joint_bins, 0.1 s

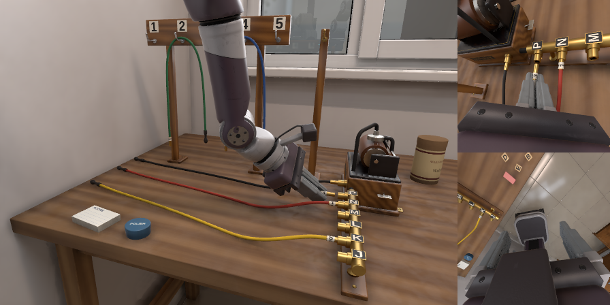R joints -12 40 31 78 0 30 12, 484 -100 247, 0 0 -100, 0 -100 0, 94. L joints 18 89 32 45 -47 -39 153, 584 251 42, 72 -25 -64, -65 -57 -50, 7. Torso joints 884. Camera 149 -150 307, 46 83 -30, 87 -49 1

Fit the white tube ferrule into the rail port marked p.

128 128 128 128 128 128 128 255 127 128 128 127 129 128 128 1 128
